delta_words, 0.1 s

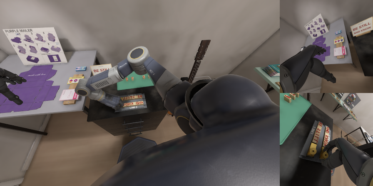R -157 577 276, 0 100 0, 100 0 -9, 28, tips 15 25 124, 24 68 126, 6 68 126, -10 40 66, -21 39 59. L -469 302 207, 0 100 0, 51 0 -86, 96, tips 15 12 123, 21 -106 124, 4 -106 125, -13 -107 122, -28 -104 102. Base. Head -31 57. Camera 1443, 0 84 54, 100 0 0

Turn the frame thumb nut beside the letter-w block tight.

R right 0 tipaway 0 close 8t500504500i500494500m500494500r500500499l500500500 L right 0 B500500500
